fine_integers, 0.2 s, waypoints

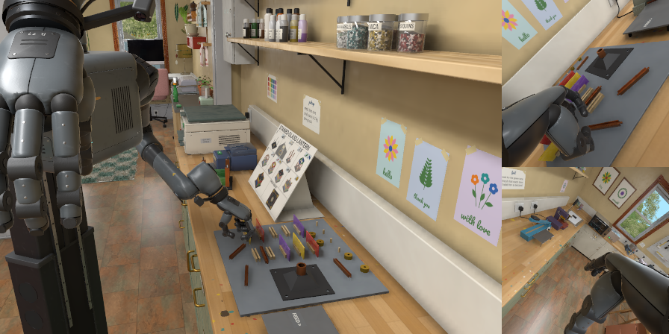R 479 -500 530, -1 0 -100, 50 -87 -1, 96, tips 17 -13 122, 29 106 123, 6 107 125, -18 107 121. L 340 263 52, -1 1 -100, -97 -23 1, 7, tips 17 -30 108, 25 -63 109, 6 -44 75, -13 -40 67. Base. Camera 740 -762 660, -31 89 -32, 94 33 0
47920,-50000,52979,-30313,-8141,142,9600,1687,-1272,12193,2906,10596,12350,560,10700,12461,-1797,10679,12108,34024,26311,5150,24672,-19443,-167,740,1733,-2968,10794,2544,-6326,10887,560,-4390,7532,-1311,-4036,6698,0,0,0

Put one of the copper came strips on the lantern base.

47873,-49989,52963,-30312,-8140,142,9600,1682,-1266,12195,2905,10593,12350,560,10697,12462,-1797,10676,12109,34244,25295,4343,23862,-20373,-48,745,1741,-2974,10803,2521,-6355,10879,560,-4393,7545,-1313,-4038,6727,0,7,0
